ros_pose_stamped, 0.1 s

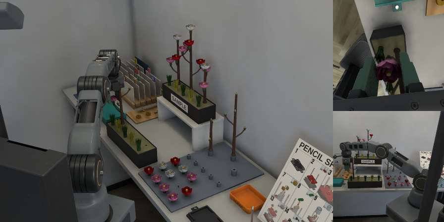R 635 234 975, 1 0 -100, 82 -57 1, 35. Camera -777 -683 1816, 79 37 -48, 41 -91 -3
pose: {position: {x: 0.6355, y: 0.2341, z: 0.9752}, orientation: {x: 0.886, y: 0.464, z: 0.005, w: 0.003}}
gripper: {position: 0.0349}

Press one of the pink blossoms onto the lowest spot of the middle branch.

pose: {position: {x: 0.6349, y: 0.2338, z: 0.9639}, orientation: {x: 0.886, y: 0.464, z: 0.000, w: 0.002}}
gripper: {position: 0.0260}
